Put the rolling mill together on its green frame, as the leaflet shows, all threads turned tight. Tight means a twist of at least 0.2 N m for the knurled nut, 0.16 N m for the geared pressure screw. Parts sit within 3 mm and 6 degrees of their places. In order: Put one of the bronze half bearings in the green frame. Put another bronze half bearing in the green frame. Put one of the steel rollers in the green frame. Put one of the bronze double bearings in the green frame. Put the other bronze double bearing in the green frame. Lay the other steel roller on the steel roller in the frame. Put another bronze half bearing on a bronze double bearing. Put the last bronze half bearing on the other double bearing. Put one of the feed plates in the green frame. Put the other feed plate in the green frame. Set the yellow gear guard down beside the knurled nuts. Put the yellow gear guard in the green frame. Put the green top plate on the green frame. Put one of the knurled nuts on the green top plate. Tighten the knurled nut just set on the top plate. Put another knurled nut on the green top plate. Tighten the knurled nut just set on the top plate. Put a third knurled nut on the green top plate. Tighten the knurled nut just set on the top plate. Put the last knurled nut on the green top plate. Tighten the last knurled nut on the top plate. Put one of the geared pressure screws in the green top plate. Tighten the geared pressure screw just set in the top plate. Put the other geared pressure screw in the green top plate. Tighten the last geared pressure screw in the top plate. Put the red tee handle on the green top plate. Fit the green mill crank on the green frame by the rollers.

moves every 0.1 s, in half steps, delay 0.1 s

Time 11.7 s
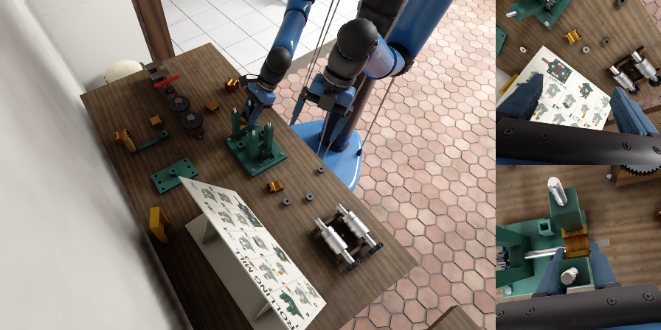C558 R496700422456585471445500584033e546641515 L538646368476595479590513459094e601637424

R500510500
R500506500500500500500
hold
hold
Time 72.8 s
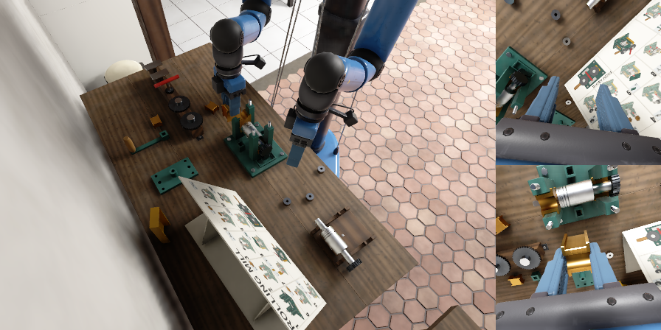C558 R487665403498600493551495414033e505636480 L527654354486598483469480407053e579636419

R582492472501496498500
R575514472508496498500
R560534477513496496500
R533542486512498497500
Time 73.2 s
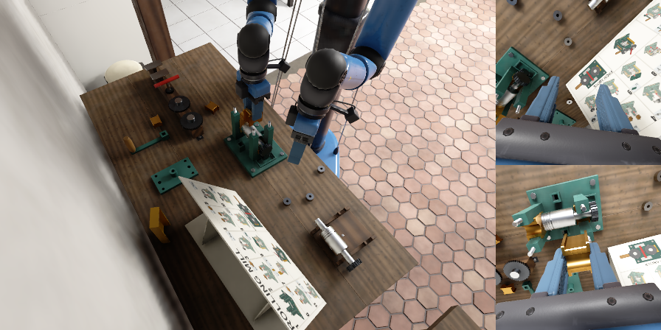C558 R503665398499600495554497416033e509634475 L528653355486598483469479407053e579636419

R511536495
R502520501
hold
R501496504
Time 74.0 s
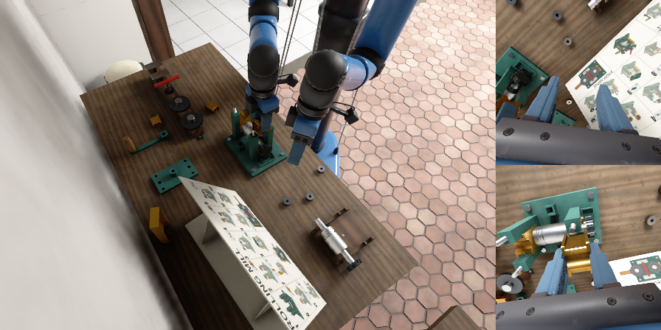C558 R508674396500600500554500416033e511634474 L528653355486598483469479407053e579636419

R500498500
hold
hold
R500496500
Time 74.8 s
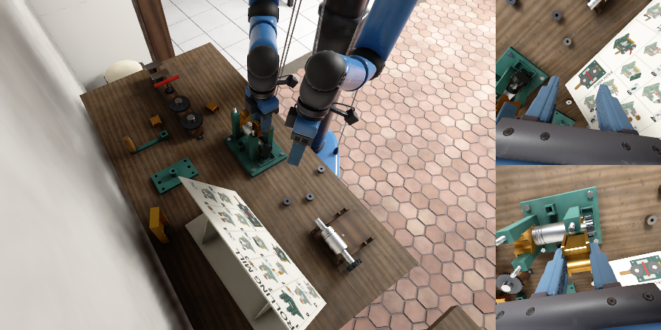C558 R508674396500600500554500416033e511634473 L528653355486598483469480407053e579636419

R504504507
R501506502
R500506500
R500506500
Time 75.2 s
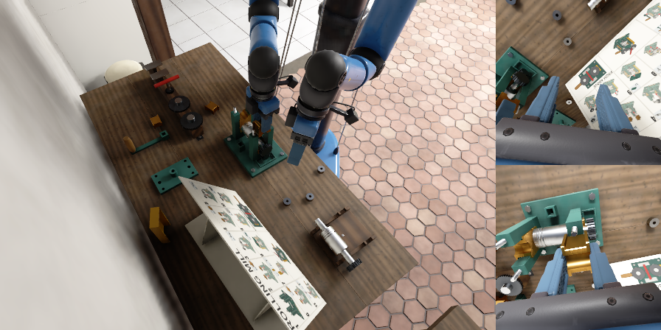C558 R508676397500600500555500417033e511634475 L528653355486598483469479407053e579636419

hold
hold
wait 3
R501496504
hold
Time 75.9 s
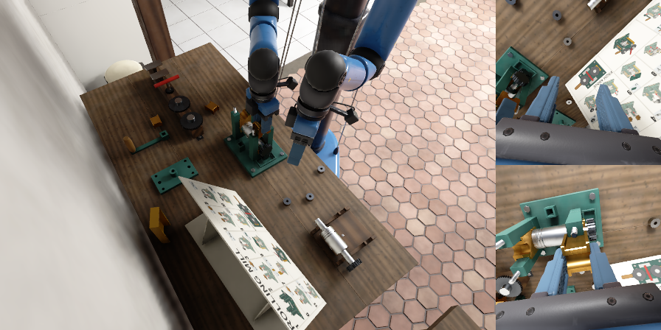C558 R508677397500600500555500417033e511634475 L528653355486598483469479407053e579636419

hold
R502502501
R502524501
R502546501
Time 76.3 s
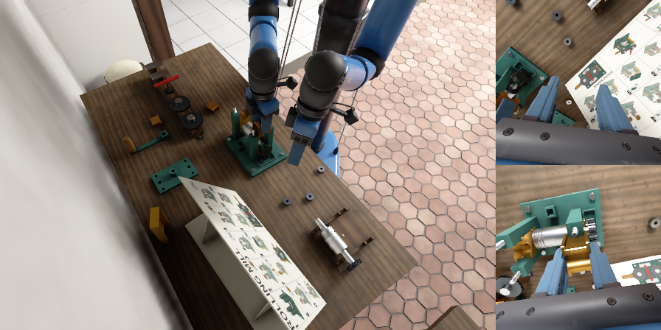C558 R508677397500600500555500417033e511634475 L528653355486598483469479407053e579636419

R501558504
R501558504
R501544504
R503528503
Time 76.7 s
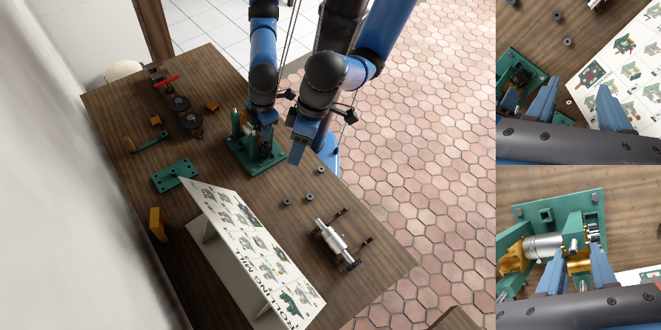C558 R508689397500600500555500417033e511635477 L528653355486598483469479407053e579636419

R503512503
R503502503
hold
hold
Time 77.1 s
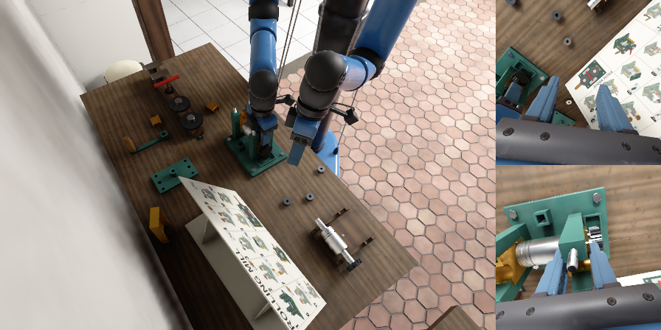C558 R508693397500600500555500416033e511635477 L528653355486598483469480407053e579636419

R501496502500500500500
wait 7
R501496502500500500510
R501498502500500500508
hold
hold
hold
hold
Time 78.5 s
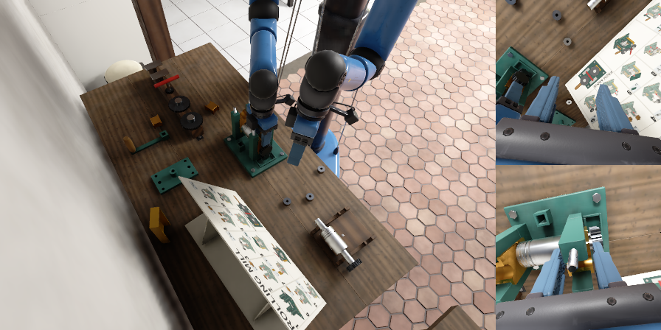C558 R508693397500600500555500416041e511635477 L528653355486598483469479407053e579636419

L500500500500500500513
R500484500 L510510491501504498500
R500458500502500499500 L522528475501512496500
R502434499 L534544459502520493500
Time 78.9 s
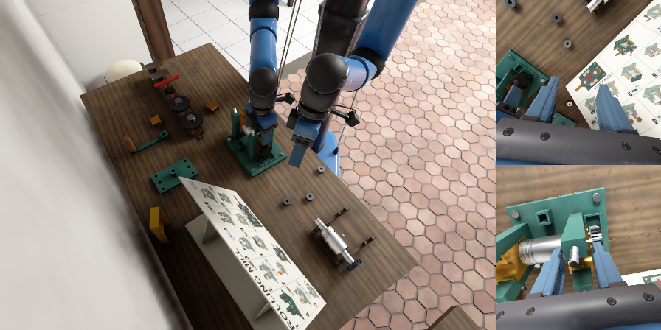C558 R508690398500600500555500416041e511635477 L529655353487598484467480408057e579636419

R502420499 L543556448504524491500
R487424512500504500500 L548562442504526491500
R461438530500514500500 L550564442504528491500
R437462547500522500500 L550562444504530491500
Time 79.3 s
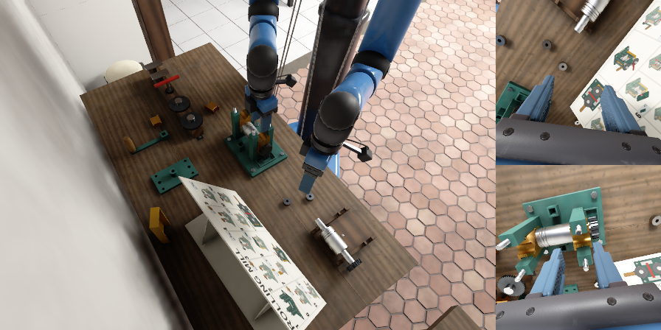C558 R506674399500600500553500415041e511635476 L539668342491599489449486415066e581635415

R423482558498526501500 L549562444504530491500
R416494564496528501500 L548562442504528493500
R416496564494530502500 L548562442504528493500
R418496561497530503500 L548560442504528493500
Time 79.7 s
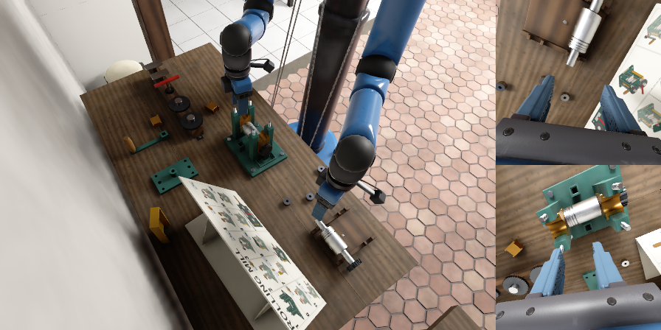C558 R489670412500600497535497406041e507637485 L550682329495600495431493428066e582633407

R418496561497530503500 L549558444504526493500
R416496562497530503500 L541548453505522494500
R416498564499528502500 L530536466503516495500
R418498563501528502500 L517520480499510496500
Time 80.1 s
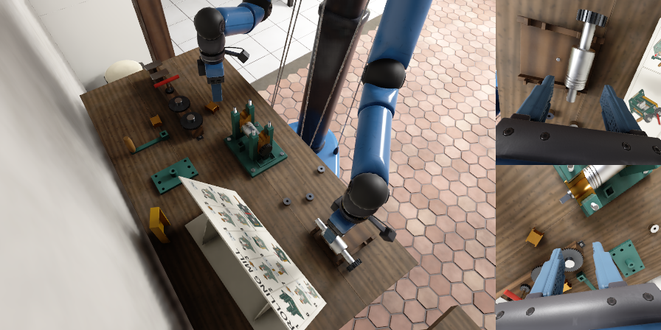C558 R471669425498600494513494401041e506639494 L559694318499600500419499442066e582628396

R420500561501528502500 L506506492
R439512549504522499500
R467528530509512495500 L500498500500500500500
R487526512509504495500
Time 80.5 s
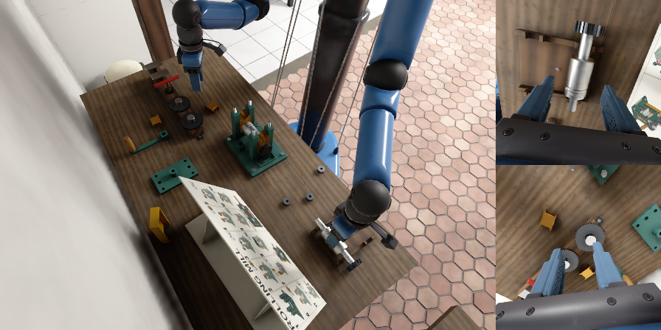C558 R456671436498600496495496400041e504639497 L561696317500600500417500445066e582626393

R497512503506502498500
R500502500
hold
hold
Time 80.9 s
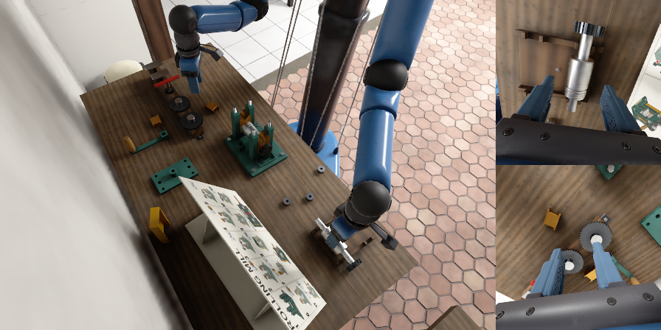C558 R455673437499600500494500400041e503639497 L561696316500600500417500445066e582626393

L499516502
L498542501500502500500
L498554499
L498552499
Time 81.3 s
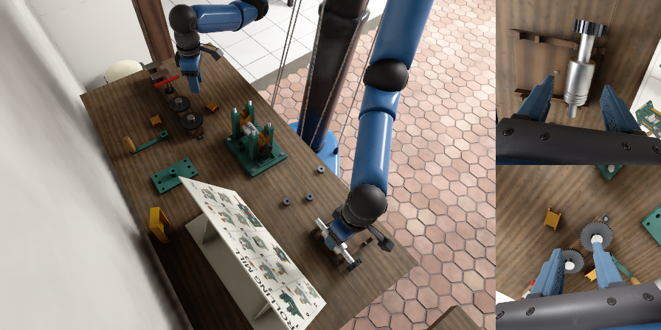C558 R455673437499600500494500400041e503639497 L560702317500600500416500445066e582625392

L500544500
L501538502498500501460
L500526500498500501460
L500512500500500500460
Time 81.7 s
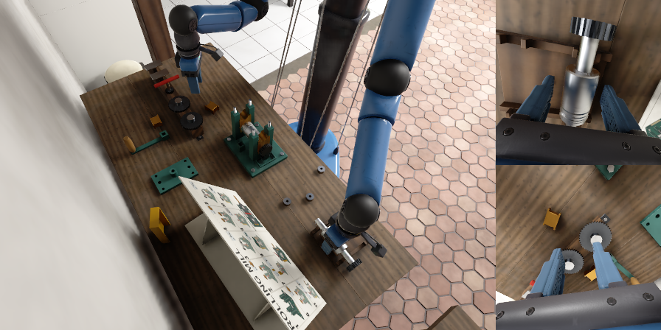C558 R455673437499600500494500400041e503639497 L560712317500600500416500445066e581623388

hold
L500500500500500500460
L500500500500500500460
L500500500500500500490
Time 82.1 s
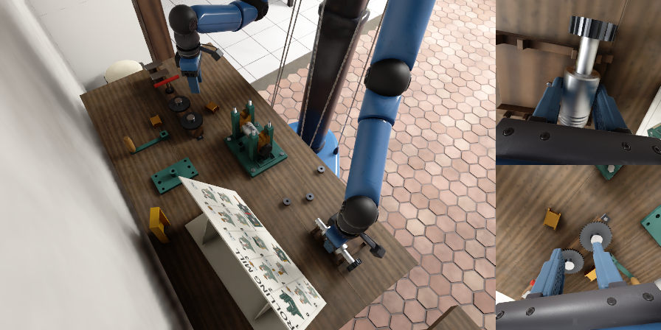C558 R455673437499600500494500400041e503639497 L560713317500600500416500445043e581622387

L500500500500500500490
L500500500500500500490
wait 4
L500478500
L499456502
L491440513
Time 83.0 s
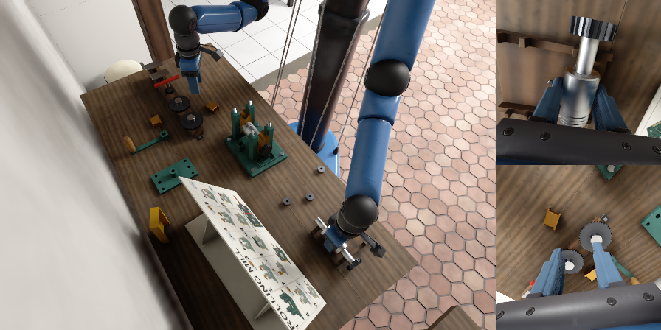C558 R455673437499600500494500400041e503639497 L560711317500600501416500445043e581622388

L481438528
L466436556
L453440574
L445448583
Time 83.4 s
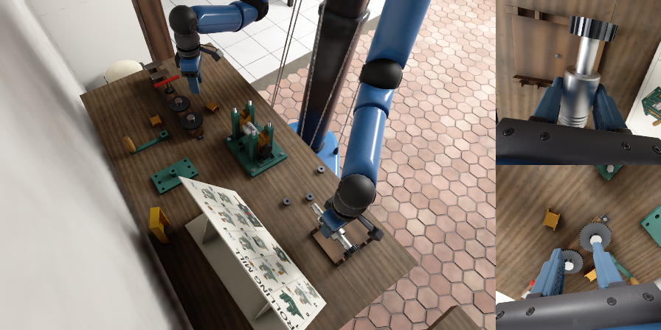C558 R455673437499600500494500400041e503639496 L555699325500600500416500445043e582629398

L443452583
L445452583
L447452584
L445450584
